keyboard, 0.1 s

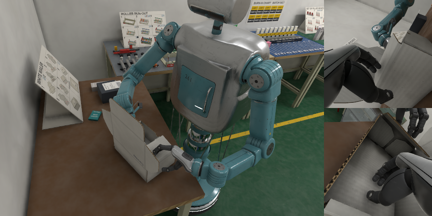R -63 749 649, 0 100 0, 54 0 -84, 24, tips 16 28 124, 21 66 125, 4 67 125. L 39 678 520, -76 64 11, 49 69 -54, 56, tips 15 -11 124, 21 -82 125, 4 -82 125. Base. Camera 766, 4 62 78, 100 -7 0

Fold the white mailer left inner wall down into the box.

R> z3 L> a5 f1 w3 k3 q1 l1
